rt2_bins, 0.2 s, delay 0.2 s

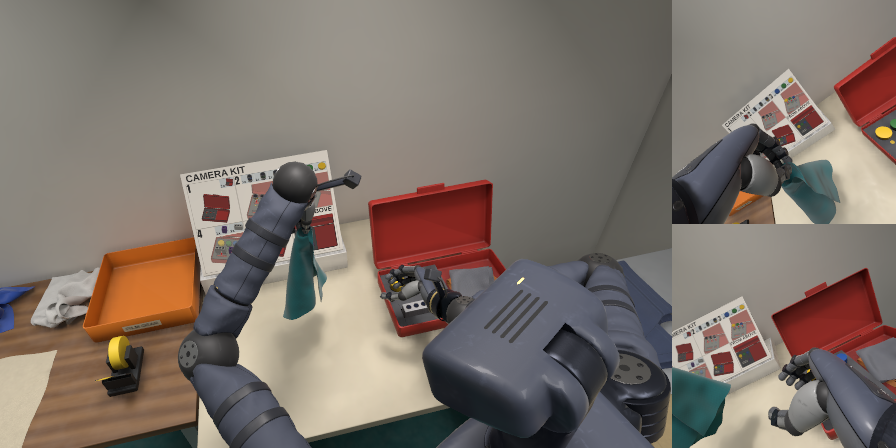R 521 -84 203, 58 65 -49, 74 -67 0, 40, tips 15 20 124, 21 74 125, 4 74 125, -13 75 122, -27 77 109. L 602 74 383, 3 0 -100, -98 17 -3, 0, tips 15 -46 121, 21 -59 125, 4 -56 124, -13 -53 122, -28 -54 109. Base. Camera -77 249 977, 72 -26 -64, -39 -92 -7

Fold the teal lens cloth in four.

0 127 132 128 128 128 125 153 128 128 128 128 128 128 128 129 128 128 128 128 128 127 128 128 128 128 128 129 145 255 128 128 128 128 128 128 128 128 128 128 128 128 128 128 128 128 128 128
